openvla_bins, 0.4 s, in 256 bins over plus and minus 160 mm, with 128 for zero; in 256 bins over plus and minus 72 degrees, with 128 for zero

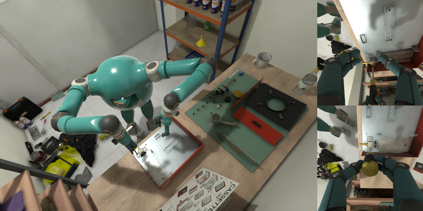R -144 193 819, 17 52 84, 71 53 -47, 23, tips 0 -22 145, 12 17 145, -12 19 146. L 12 136 908, -20 66 72, 43 72 -55, 46, tips 0 32 145, 12 -31 147, -12 -31 146. Base. Camera 972, -13 -54 -83

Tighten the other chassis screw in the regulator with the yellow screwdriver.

130 131 133 129 133 136 15 128 129 127 128 128 128 128 128 128 128 128 128 128 128 128 92 128 128 128 128 128 128 128 128 128 128 128 128
